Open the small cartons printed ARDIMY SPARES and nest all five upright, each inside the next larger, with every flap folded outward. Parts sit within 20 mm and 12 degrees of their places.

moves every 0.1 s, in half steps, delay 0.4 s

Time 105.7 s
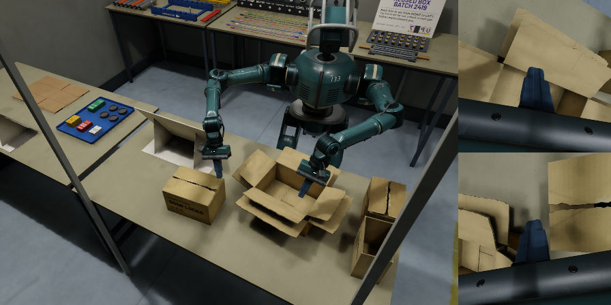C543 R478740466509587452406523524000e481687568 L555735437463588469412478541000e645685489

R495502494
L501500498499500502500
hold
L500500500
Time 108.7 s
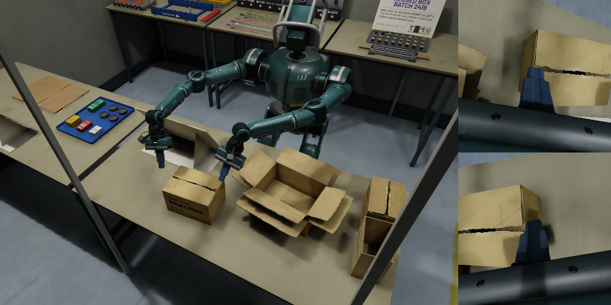C543 R417743489503587451407521530000e455695579 L484738461461587470415479549000e577687499

L500500500500500500500
R501498498500500500500 L502500501
hold
hold
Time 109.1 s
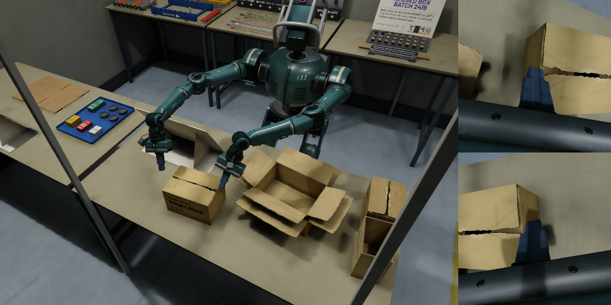C543 R417746488503587451407521530000e456696578 L483748460462587470415480549000e576692500

R504516499 L505514491
R509534499500502500500 L511532485500502500500
R509546497 L506544489
R509548497 L496548499
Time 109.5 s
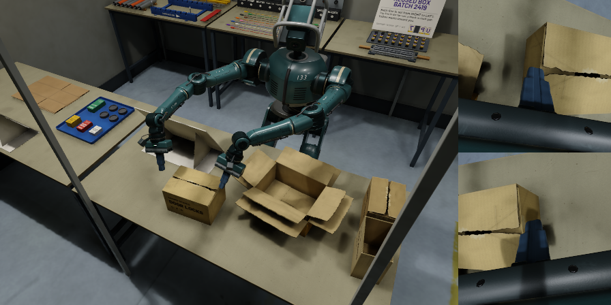C543 R417746488503587451407520531000e456696577 L483748460462587470415480549000e576692499

R512542495 L487542507
R513532493 L486532506
R515518492 L485516508
R519508491 L482506509
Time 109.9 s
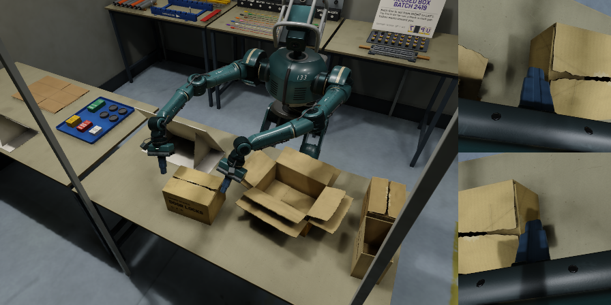C543 R418752488503587451407520531000e456699578 L485753458461587470416480550000e576695499

R519502491 L480502510
R517498493 L481500509
R514500494
hold
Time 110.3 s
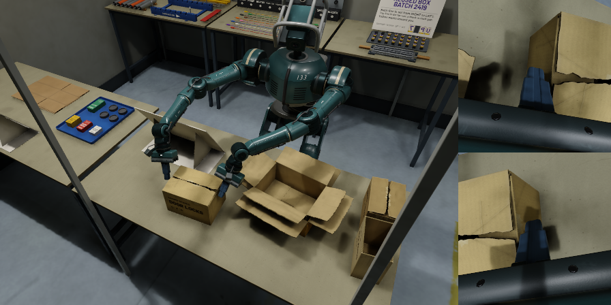C543 R421760486503587451407520531000e456702578 L482761460461587470416480550000e572700502

L491500508
hold
hold
R514478494 L489478509
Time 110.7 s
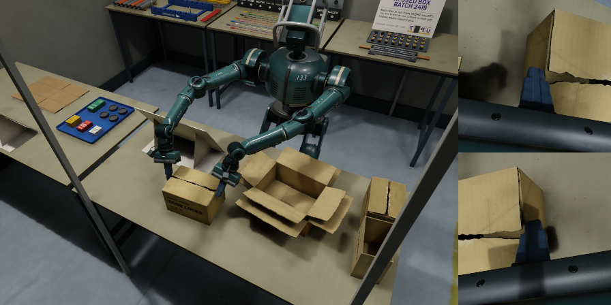C543 R423760486501587452407519532000e456701578 L479761460462587469415481549000e569701505

R515452492 L488452511
R518422491 L486422512
R519402491 L486402512
R519388491 L486386512
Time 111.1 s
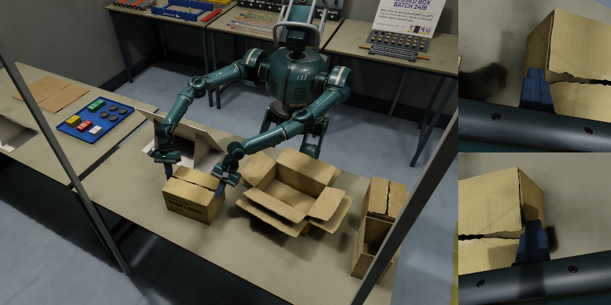C543 R423760485501587452407519532000e456701578 L479761460463587469415481549000e568701505

R522380490 L489380513
R532378491 L499380516
R545382496 L514384517
R575400507499502497500 L538402518503510505500
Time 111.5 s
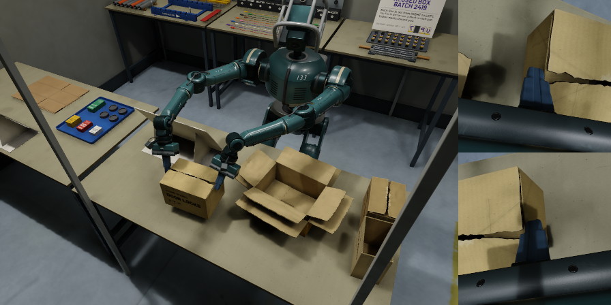C543 R423745485500588452407519533000e455694580 L479746460463588469415481549000e569694505

R601426517499508497500e489442555 L559428519503516505500
R622454526497514497500 L574456517503520503500
R634478534497518495500 L584478518503524503500
R643492537497518495500 L590492520503528503500
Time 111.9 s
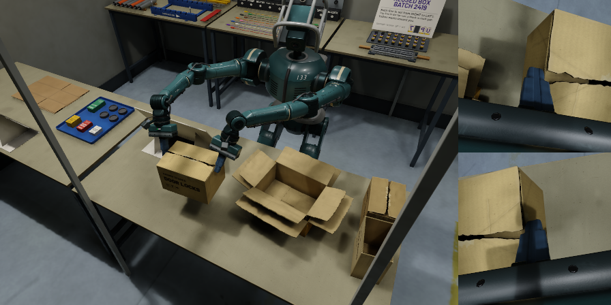C543 R426720486501588452408519533000e457682580 L481720461463588469415482549000e571681506

R648496536497520497500 L592496521503530503500
R640496534497518497500 L584498520503528503500e601500480
R631498531497516495500 L576498520503526503500e590506487
R608498524497514495500 L558498521503520503500
